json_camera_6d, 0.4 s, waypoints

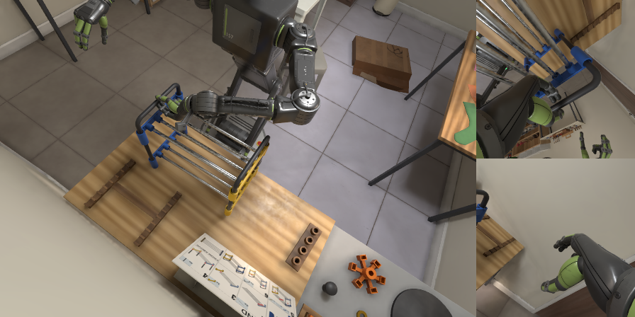R -506 -407 865, -34 71 61, -30 54 -79, 82, tips 15 -1 125, 24 95 126, 6 95 126, -10 40 66, -22 39 59. L -272 -198 855, -85 -49 19, 6 -46 -88, 20, tips 15 -30 124, 23 -64 125, 8 -65 125, -10 -43 56, -22 -42 51. Base. Camera 1037, 11 -45 -89
{"right": {"position": [-0.506, -0.407, 0.865], "rotation": [0.893, 0.448, -0.032, -0.298, 0.537, -0.790], "gripper": 0.082, "thumb": [0.015, -0.001, 0.125], "index": [0.024, 0.095, 0.126], "middle": [0.006, 0.095, 0.126], "ring": [-0.010, 0.040, 0.066], "little": [-0.022, 0.039, 0.059]}, "left": {"position": [-0.272, -0.198, 0.855], "rotation": [-0.519, 0.741, -0.427, 0.064, -0.464, -0.883], "gripper": 0.020, "thumb": [0.015, -0.030, 0.124], "index": [0.023, -0.064, 0.125], "middle": [0.008, -0.065, 0.125], "ring": [-0.010, -0.043, 0.056], "little": [-0.022, -0.042, 0.051]}, "base": [0.000, 0.000, 0.000]}

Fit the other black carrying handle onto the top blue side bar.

{"right": {"position": [-0.506, -0.407, 0.865], "rotation": [0.893, 0.449, -0.030, -0.297, 0.537, -0.790], "gripper": 0.082, "thumb": [0.014, -0.002, 0.125], "index": [0.024, 0.096, 0.125], "middle": [0.007, 0.095, 0.126], "ring": [-0.009, 0.040, 0.065], "little": [-0.021, 0.039, 0.059]}, "left": {"position": [-0.272, -0.198, 0.855], "rotation": [-0.518, 0.741, -0.427, 0.064, -0.464, -0.883], "gripper": 0.040, "thumb": [0.015, -0.018, 0.124], "index": [0.023, -0.075, 0.125], "middle": [0.007, -0.075, 0.125], "ring": [-0.010, -0.041, 0.063], "little": [-0.021, -0.040, 0.057]}, "base": [0.000, 0.000, 0.000]}
